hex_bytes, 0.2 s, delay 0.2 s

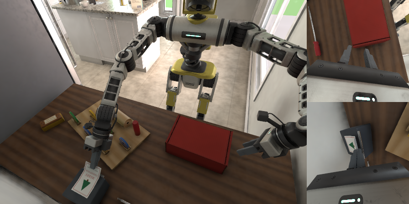R -270 609 270, -28 71 -64, 29 70 65, 0. L 285 534 281, -47 86 22, 73 24 64, 38. Base. Camera 1519, -4 71 70, 100 6 0

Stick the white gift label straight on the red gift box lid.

7F36AA639800800800FFF800800800800800800A78800800800
